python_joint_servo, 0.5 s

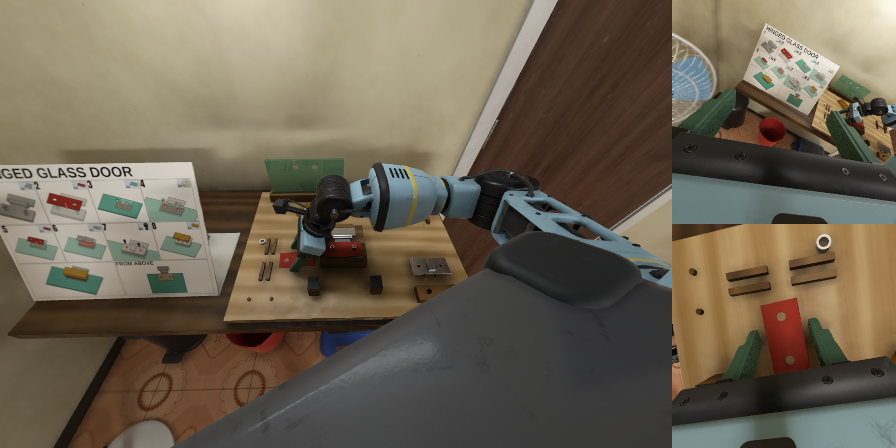R joints 87 41 -80 109 -107 62 -2, 486 -89 893, 18 44 -88, 93 -37 0, 57. L joints 134 144 -42 138 -43 74 5, 165 424 1288, 91 -19 -37, -15 -98 14, 110. Torso joints 451. Base. Head -27 48. Camera 157 -36 1365, 60 -30 -74, -45 -89 0
right.servo_j([1.524, 0.717, -1.389, 1.897, -1.875, 1.089, -0.043])
right.gripper.move(0.057)
left.servo_j([2.331, 2.519, -0.732, 2.415, -0.743, 1.288, 0.094])
left.gripper.move(0.110)
torso.move(0.451)
base.move(0.000, 0.000, 0.000)
head.move(-0.470, 0.836)

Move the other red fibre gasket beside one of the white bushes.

right.servo_j([1.530, 0.716, -1.386, 1.897, -1.869, 1.094, -0.044])
right.gripper.move(0.040)
left.servo_j([2.330, 2.519, -0.731, 2.415, -0.743, 1.287, 0.095])
head.move(-0.468, 0.836)
